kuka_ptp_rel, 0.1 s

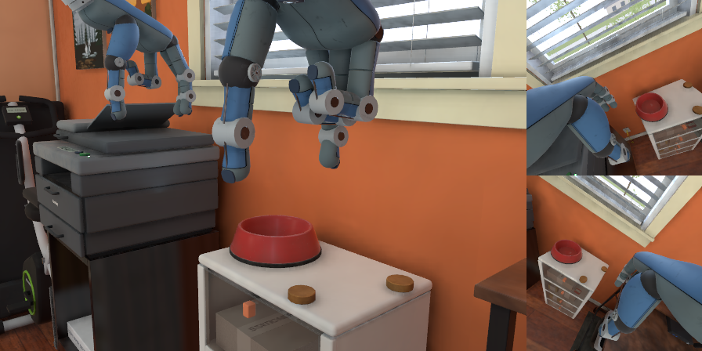R joints 146 36 36 113 -89 -43 68, 678 -230 1099, -2 4 -100, 100 4 -2, 76, tips 27 2 198, 27 138 200, 11 70 120, -18 65 107. L joints 147 29 28 101 -77 -35 65, 759 261 1128, 3 -12 -99, -99 -11 -1, 117, tips 27 -2 198, 42 -142 200, 11 -147 199, -18 -65 107. Torso joints 248. Camera 346 -589 1169, 62 76 -19, 78 -63 0

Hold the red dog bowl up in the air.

R: PTP_REL {A1 -2.45, A2 -0.89, A3 0.63, A4 -2.30, A5 0.21, A6 1.72, A7 -0.76}
R: GRIP(61.8)
R: SET_thumb({thumb_x 0.0, thumb_y 3.6, thumb_z 0.0})
R: SET_index({index_x 0.0, index_y -4.3, index_z 0.0})
L: PTP_REL {A1 -1.80, A2 -1.10, A3 -0.46, A4 -1.49, A5 -1.36, A6 2.22, A7 4.65}
L: GRIP(97.2)
L: SET_thumb({thumb_x 0.0, thumb_y -3.6, thumb_z 0.0})
L: SET_index({index_x 0.3, index_y 4.1, index_z 0.0})
L: SET_middle({middle_x 0.0, middle_y 4.2, middle_z 0.0})
